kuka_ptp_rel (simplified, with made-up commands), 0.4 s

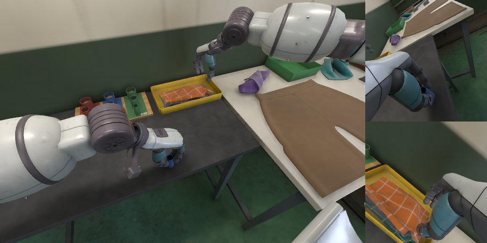R joints 113 79 -85 110 66 -57 37, 718 -461 128, 0 0 -100, 100 0 0, 52, tips 21 22 153, 30 94 154, 6 94 154. L joints 107 30 -92 127 69 -53 11, 459 -140 45, -2 -1 -100, -3 100 -1, 14, tips 22 -40 153, 29 -74 155, 5 -74 154. Torso joints 383. Head -32 49. Camera 219 -41 530, 56 -35 -75, -52 -85 0

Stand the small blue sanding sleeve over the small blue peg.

R: GRIP(52.2)
L: PTP_REL {A1 1.06, A2 0.25, A3 1.16, A4 0.85, A5 1.08, A6 -0.74, A7 0.34}
L: GRIP(0.0)
